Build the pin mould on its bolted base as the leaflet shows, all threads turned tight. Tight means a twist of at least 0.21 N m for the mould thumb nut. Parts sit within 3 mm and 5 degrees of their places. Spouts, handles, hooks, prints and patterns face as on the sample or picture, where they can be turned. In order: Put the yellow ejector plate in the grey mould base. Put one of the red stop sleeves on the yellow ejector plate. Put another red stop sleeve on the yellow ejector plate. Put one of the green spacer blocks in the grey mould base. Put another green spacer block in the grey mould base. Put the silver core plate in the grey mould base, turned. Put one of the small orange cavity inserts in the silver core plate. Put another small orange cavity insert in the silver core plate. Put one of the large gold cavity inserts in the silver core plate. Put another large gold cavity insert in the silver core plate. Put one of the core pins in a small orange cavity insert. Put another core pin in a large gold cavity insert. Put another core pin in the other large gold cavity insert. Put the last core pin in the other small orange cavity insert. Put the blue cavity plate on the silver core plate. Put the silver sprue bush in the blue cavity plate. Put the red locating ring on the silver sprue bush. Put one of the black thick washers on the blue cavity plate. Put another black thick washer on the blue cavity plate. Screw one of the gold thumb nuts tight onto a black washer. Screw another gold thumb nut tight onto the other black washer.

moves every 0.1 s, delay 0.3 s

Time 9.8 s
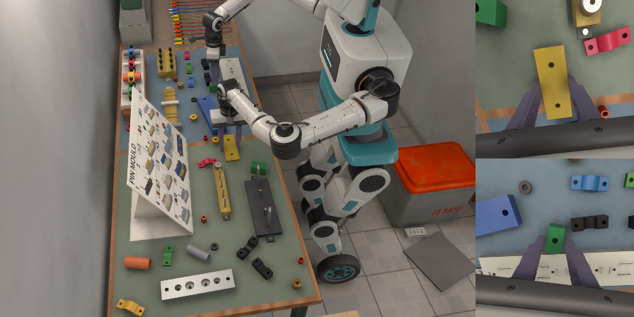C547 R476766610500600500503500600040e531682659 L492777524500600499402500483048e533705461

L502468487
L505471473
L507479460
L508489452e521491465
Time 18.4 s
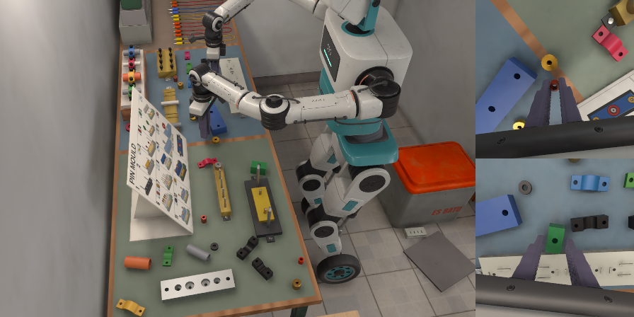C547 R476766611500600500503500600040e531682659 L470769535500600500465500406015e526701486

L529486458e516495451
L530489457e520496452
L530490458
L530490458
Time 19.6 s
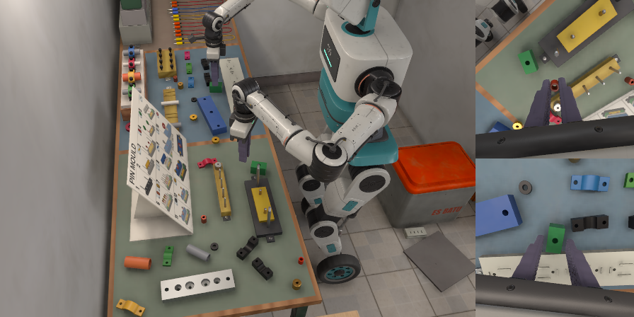C547 R476766610500600500503500600040e531682659 L506748483499600500465500406015e555693430

L514526481
L506531490
L502530496
L500522500
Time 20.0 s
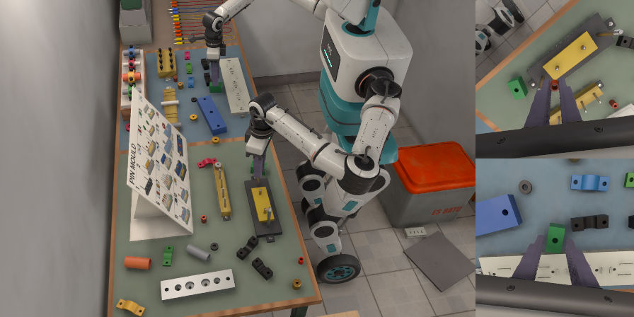C547 R476766610500600500503500600040e531682659 L517752468500600500465500406015e574693419

L500513500
L500506500
hold
hold
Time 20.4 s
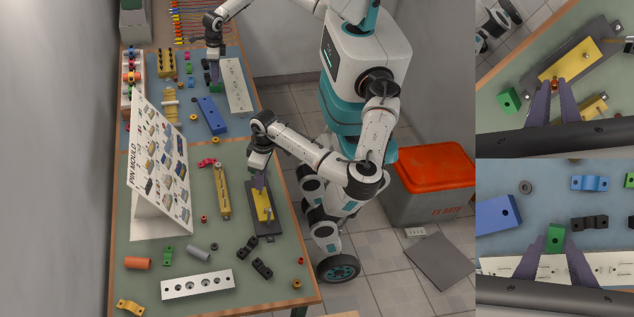C547 R476766610500600500503500600040e531682659 L517762467501600500465500406015e575696419

L499504500
L499508500
L500512500
L500514500
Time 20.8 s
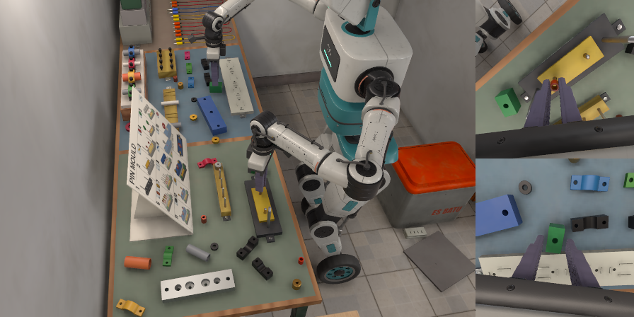C547 R476766610500600500503500600040e531682659 L517763467500600500465500406015e575697419

L500513500
L500510500
L500506500
hold
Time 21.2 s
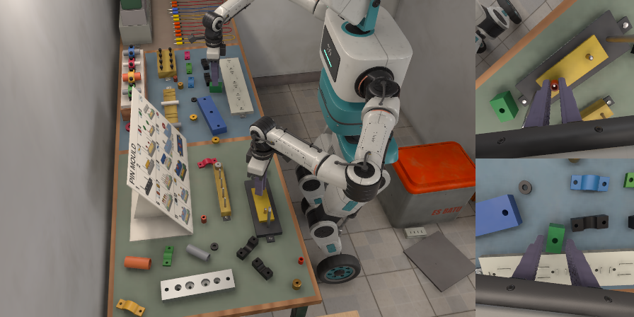C547 R476766610500600500503500600040e531682659 L517768467500600500465500406015e575698419

hold
L500500500500500500510
L500500500500500500508
hold
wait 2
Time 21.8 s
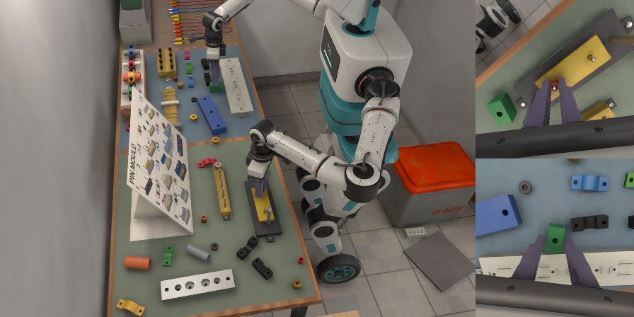C547 R476766610500600500503500600040e531682659 L517770467500600500465500406015e575699419

hold
L500497500
L500492500
L500483499500499500500
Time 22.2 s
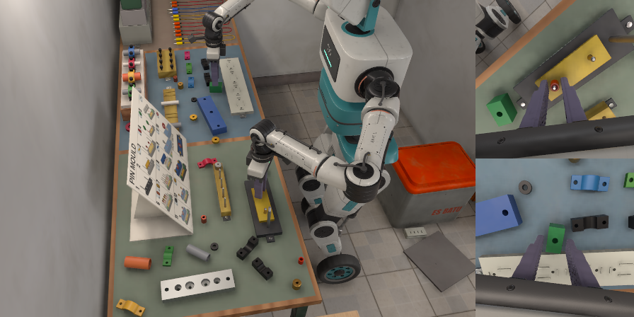C547 R476766610500600500503500600040e531682659 L517770467500600500465500406023e575699419

L501472498500498499500
L505465492499497497500
L509462483499496496500
L514469473499496496500e515488494
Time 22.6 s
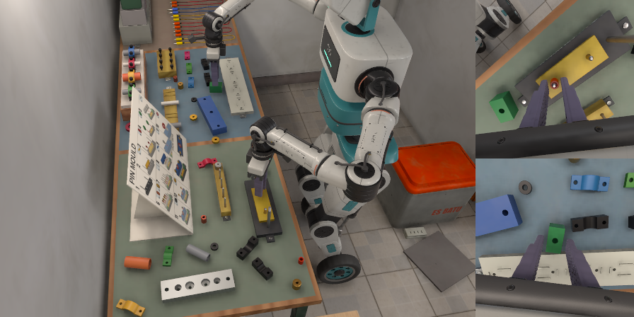C547 R476766610500600500503500600040e531682659 L517765466500600500466500406023e575697419

L518483463498495495500e522491492
L521497457498495495503
L522507456499496495500
L522512455499496495500
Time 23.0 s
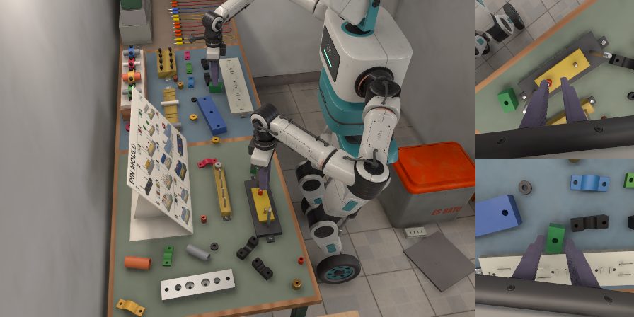C547 R476766611500600500503500600040e531682659 L521751459505600499470500404023e579693417

L522513455498495495500
L521513455498495495500
L522513456499495495500
L521514457499495496500
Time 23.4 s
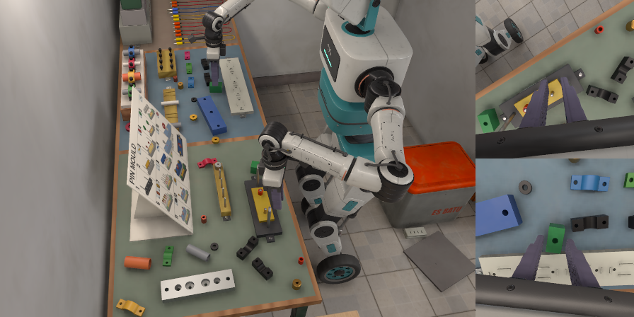C547 R476766610500600500503500600040e531682659 L532753437513599498478501402026e595693414

L520517459498496496500
L517519467499497496500
L511520476499497497500
L507518485499497498500
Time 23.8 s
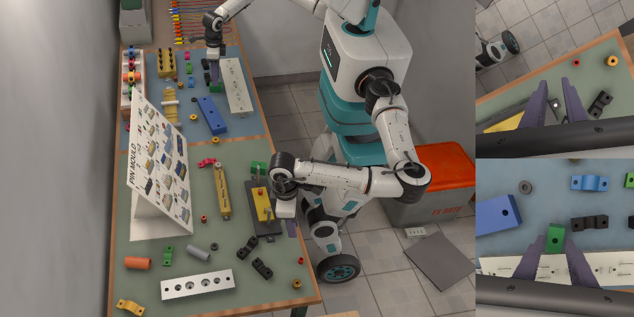C547 R476766610500600500503500600040e531682659 L540758420520598498485501401026e602693414

L503514494499498498500
L501508499
L500503500
hold
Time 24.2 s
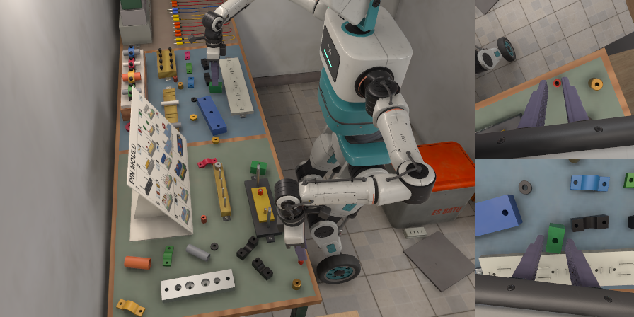C547 R476766610500600500503500600040e531682659 L546767409525597498490501400026e604693414

hold
L499503500
L499507500
L500511500
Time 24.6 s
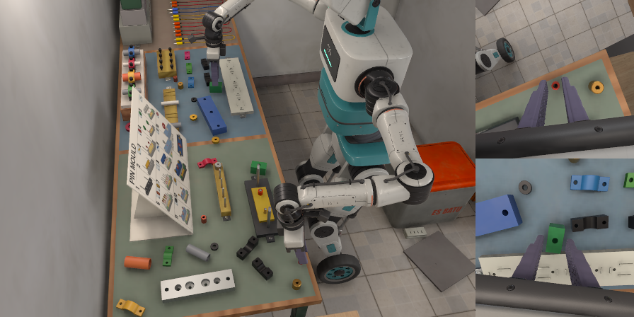C547 R476766610500600500503500600040e531682659 L546769408526597498491500400026e603693414

L500514500
L500512500
L500507500
hold
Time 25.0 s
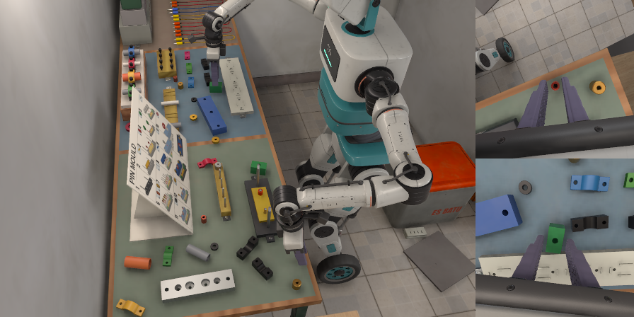C547 R476766610500600500503500600040e531682659 L546772408526597498491500400026e603694414

L500501500
L500500500500500500474
hold
hold
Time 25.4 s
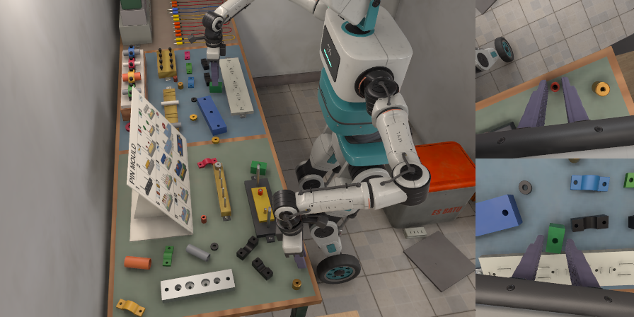C547 R476766610500600500503500600040e531682659 L546776408526597497491500400026e602694414

hold
hold
hold
L500499500
L500495500
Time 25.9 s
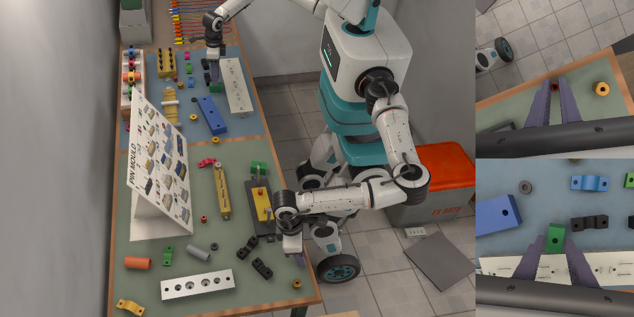C547 R476766610500600500503500600040e531682659 L546776408526597498491500400015e602694414

L499489501
L495480507
L491473516
L485471525
L480471532
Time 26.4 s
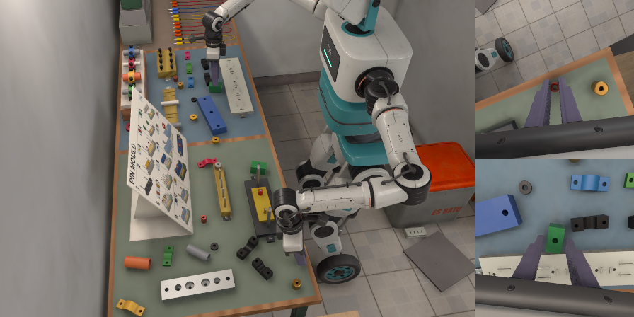C547 R476766610500600500503500600040e531682659 L546773408526597497491500400015e602694414

L478471536
Re500501500 L478471536e473496503
L478472535
L478472535
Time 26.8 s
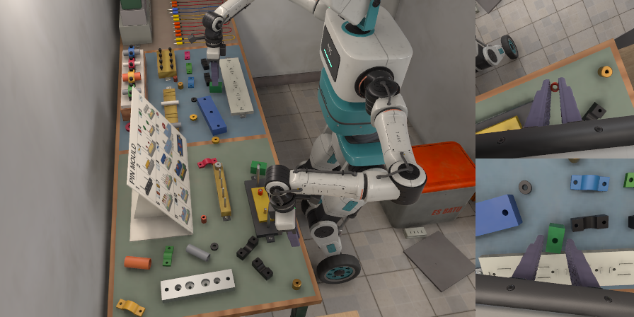C547 R476766610500600500503500600040e531682659 L539761419526597497491500400015e597694414

L479474534
L481478531
L484491526e479494508
L487506520e485494506
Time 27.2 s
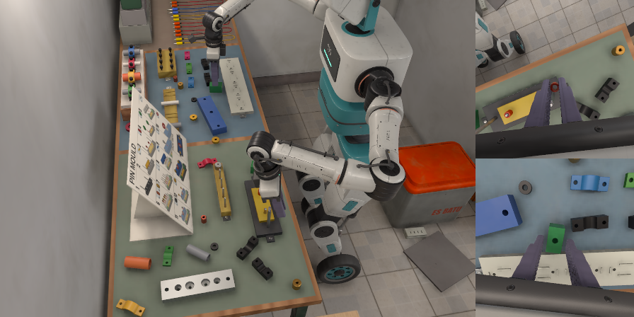C547 R476766610500600500503500600040e531682659 L528746436526597497491500400015e581692417

L492523512e493502503
L496535506e499508500
L499536502
L500531500
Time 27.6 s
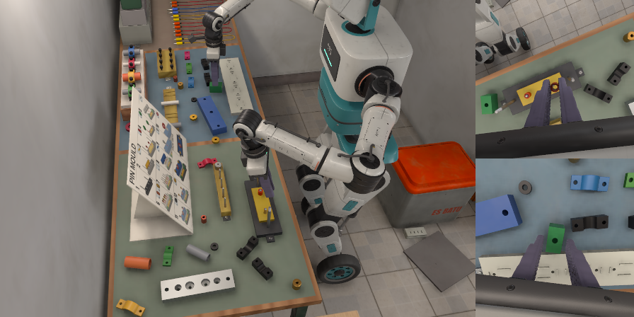C547 R476766611500600500503500600040e531681659 L522743446526596497491500400015e573690419

L500521500
L500512500
L500506500
hold
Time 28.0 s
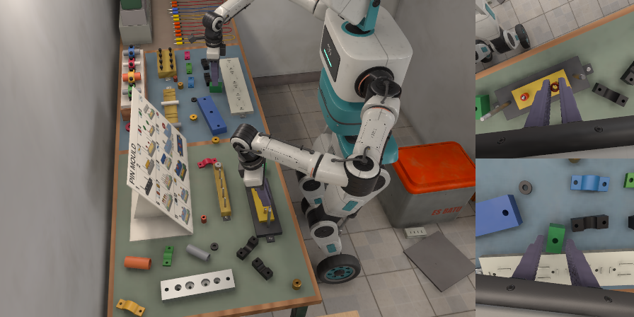C547 R476765610500600500503500600040e531682659 L521758448526596498491500400015e573694420

hold
hold
R500504500 L500503500
R500509500 L500507500
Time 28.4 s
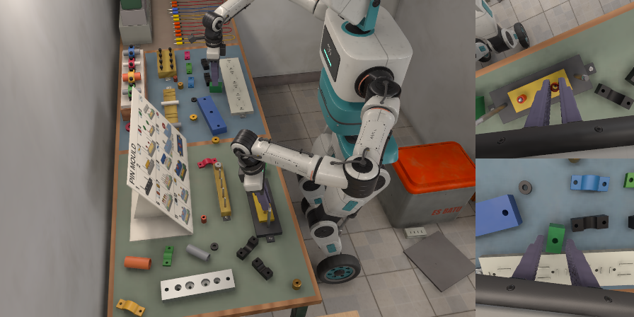C547 R476766610500600500503500600040e531682659 L521762448526597497491500400015e573695420

R499515500 L500512500
R499518500 L500515500
R500515500 L500513500
R500509500 L500510500500500501500
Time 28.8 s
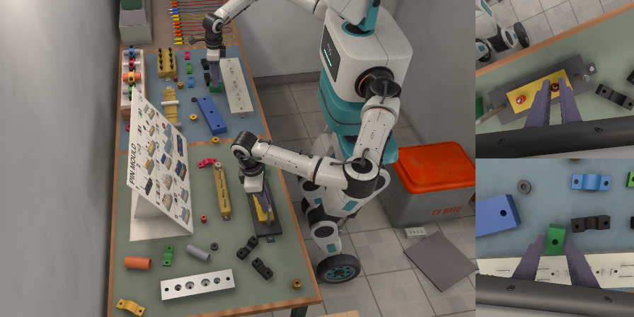C547 R476769610500600500503500600040e531684658 L521765448526597498491500400015e573696420

R500505501 L500505500
hold
R500500500
hold
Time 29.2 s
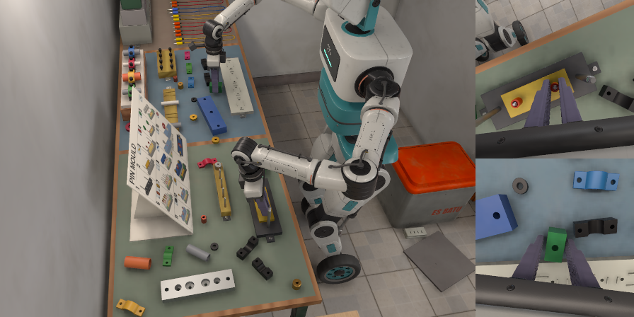C547 R476774610500600500503500600040e530685658 L521769448525597497491500400015e573697420

R500499500500500500460 L500500500500500500510
L500500500500500500508
hold
hold
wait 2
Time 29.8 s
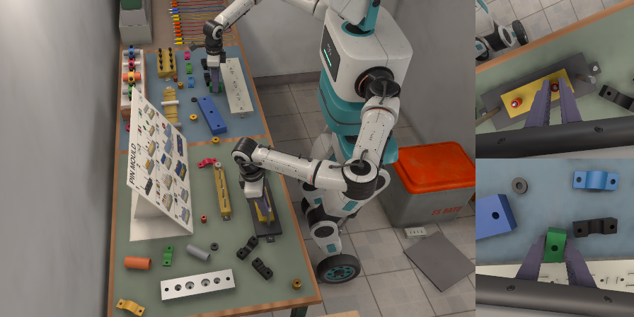C547 R476774611500600500503500600029e530686658 L521769448525597497491500400015e573697420

R500499500 L500499500
R500494500 L500495500
R501486499 L500488500
R504474494500501500500 L500478503
R508465488 L499471508
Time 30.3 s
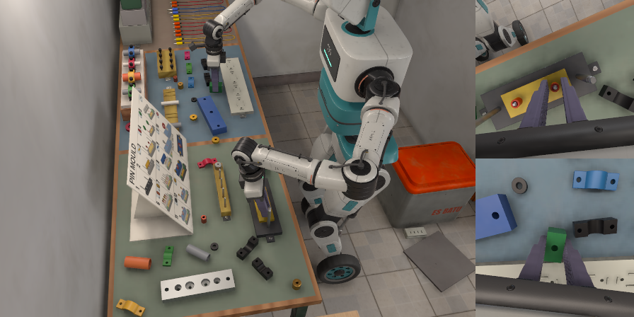C547 R476774611500600500503500600029e530686658 L521769448525597497491500400023e573697420

R516465478501501500500 L499475516
R525471468e499483494 L498483522e488493505
R530479462500501500500e496483489 L498492519
R531486459 L499497512
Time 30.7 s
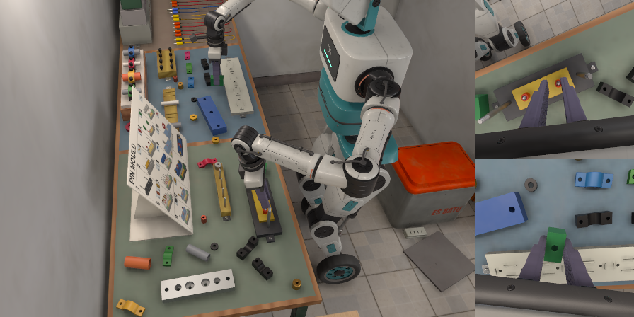C547 R478762607500600500504500600029e531681659 L521759450525597497491500400023e573695420

R532489457499501499500 L500500506
R533489457
R532488458500501499500
R532488458e489486471
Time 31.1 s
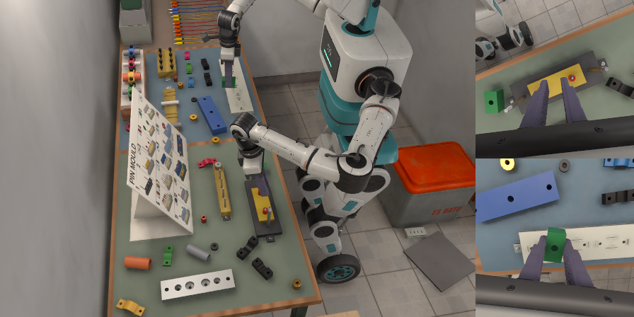C547 R492753590499600500506500600029e530675655 L520755458525597497491500400023e569693422

R532489457499501500500e490486469
R533489457499502500500e491487468
R533488458e492488465
R532489458e494487462
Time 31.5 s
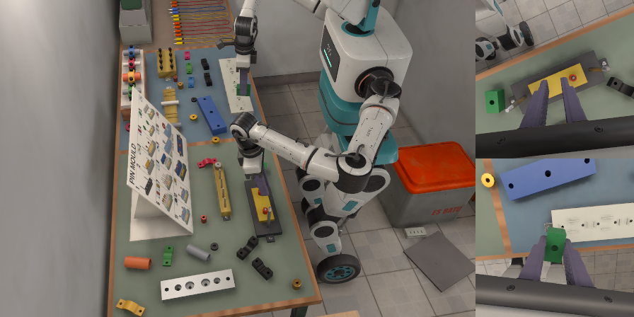C547 R506748571500600501507499600029e525669644 L520755458525597497491500400023e569693422

R531489458499501500500
R530489460
R526490466500501499500
R521492472
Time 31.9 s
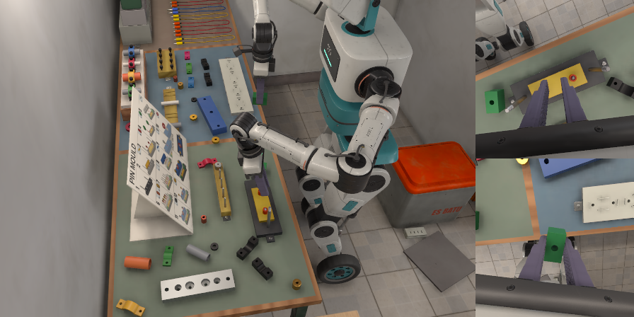C547 R522743549499600500510500600029e521662623 L520756458525597497491500400023e569693422

R515495481
R509497489499500500500
R503498495
hold
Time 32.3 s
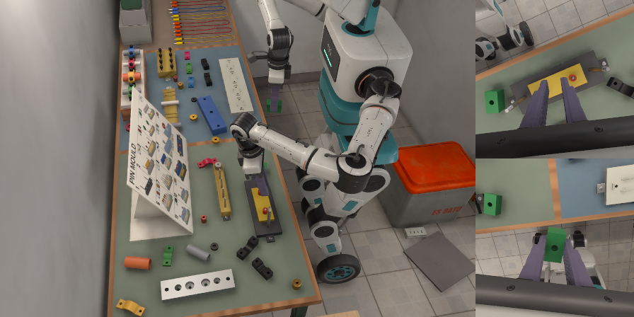C547 R532739537500600501510499599029e521660612 L521756458525597497491500400023e569693422

R500500500
hold
hold
B500500505
B500500514
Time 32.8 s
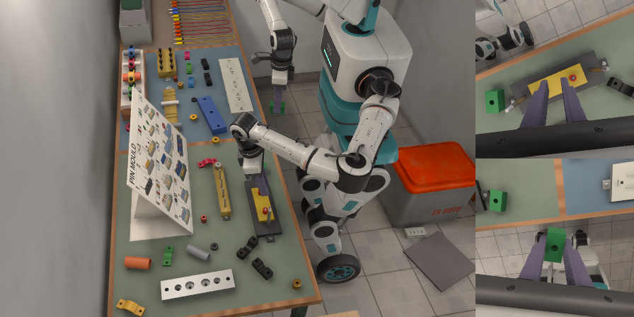C547 R533739535500600500511500599029e521659609 L520756458525597497491500400023e569693422

B500500525
L501500499 B500500534
B500500543
B500500551
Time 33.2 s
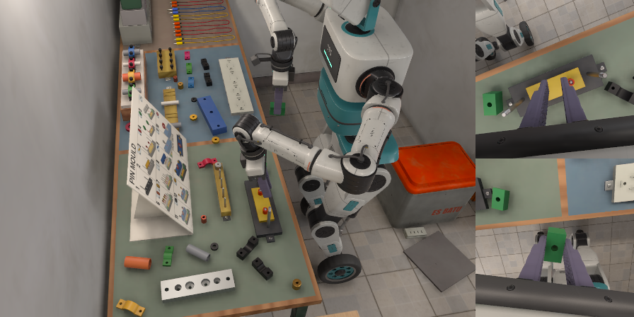C547 R533739533500600500508500600029e520659607 L523755455525597498494500400023e571693421

B500500558
R500499499 B500500564
L501500500 B500500570
B500500574
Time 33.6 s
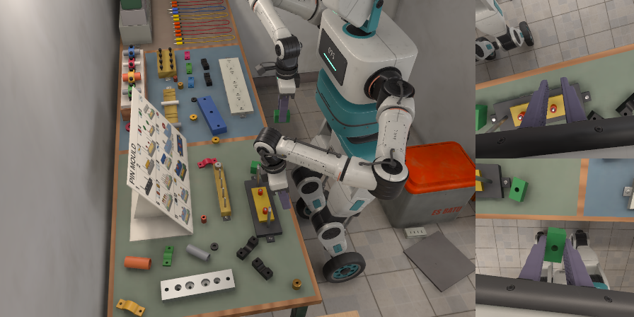C547 R537739523500600500493500600029e514659595 L538755444525597502508500400023e589693417

R501500500 B500500576
B500500577
B500500578
B500500577
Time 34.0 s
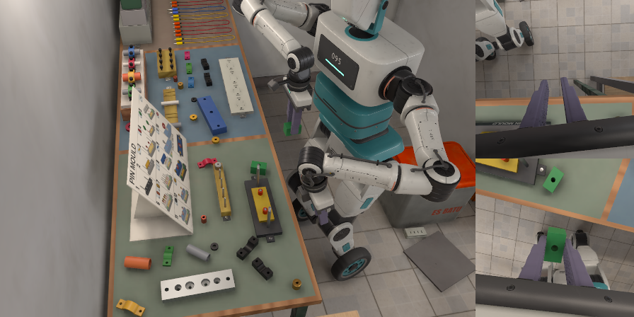C547 R545739507500600500472500596029e507659573 L564755431524597507530500404023e618693415

B500500574
B500500570
B500500565
B500500559
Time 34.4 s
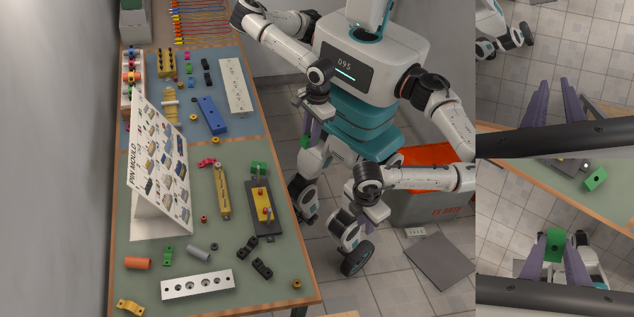C547 R560739492500600500447500585029e506659542 L598756423521597514554500416023e658693424

B500500551
B500500543
B500500535
L499500500 B500500526
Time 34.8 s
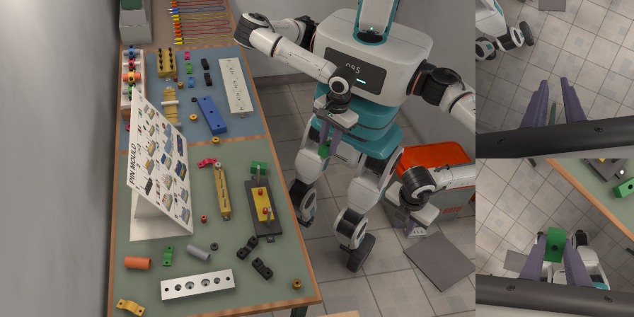C547 R571739484500600500434500575029e508659527 L620756423519597517567500426023e677693433

R499499500 B500500516
L499500500
B503500493
B509500480
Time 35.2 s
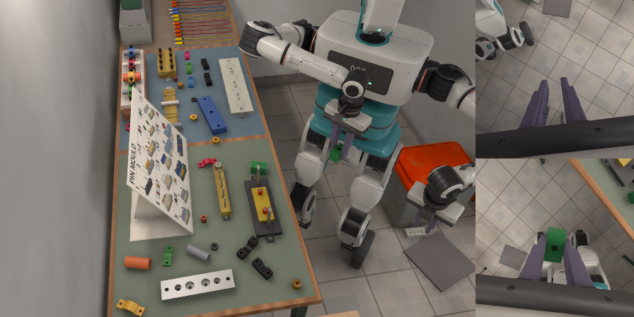C547 R578739481500600500427500568029e512659516 L633756424517597519574500433023e690693441

L499500499 B515500467
R498501500 L498500499 B521499455
L498500499 B525498445
B529498437
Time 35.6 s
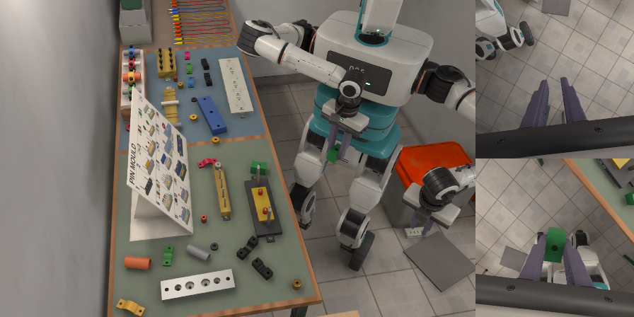C547 R572739480500600500430500572029e508659517 L624755420518597518571500429023e683693434

L499500500 B531498431
B532498428
L499500501500501500500 B533498428
B532498430
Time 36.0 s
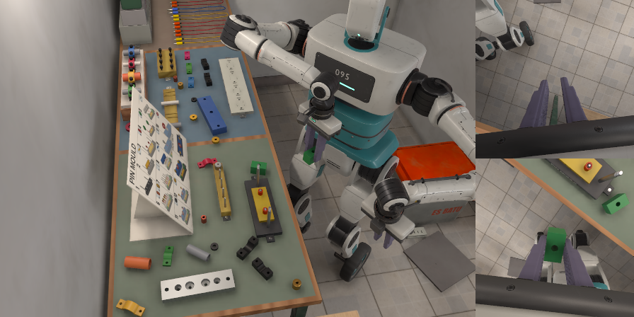C547 R551739478500600500445500584029e496659527 L591755410521597514556500417023e651693413

L500500500 B530498434
B526499441
B522499451
R501499500 B517499462
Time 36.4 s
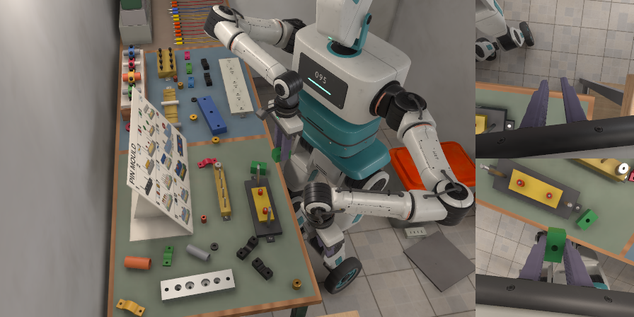C547 R530739481500600500462500593029e487659538 L556756406524597510538500408023e620693399

L502500500 B511499475
B505500488
R502499499 L502499499500499500500
hold
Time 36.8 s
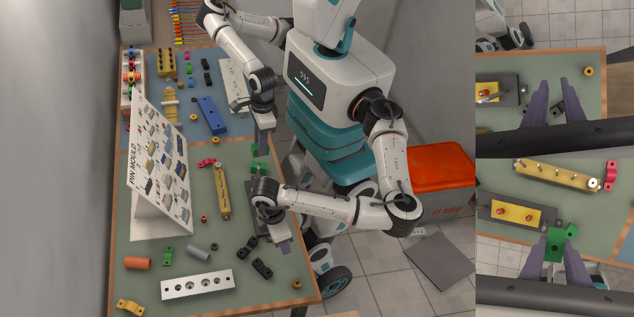C547 R515739485500600500476500597029e480659549 L530756408525597506525500403023e590693391

L500500500
hold
hold
hold
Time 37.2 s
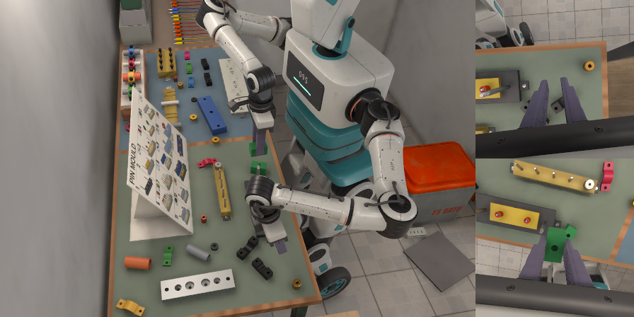C547 R515739485500600500477500597029e479659550 L529755408525597506524500403023e586693390

R500502496500501500500
R500504492500502500500
R501507487500503500500
R502508485500504500500
R501506487500504501500
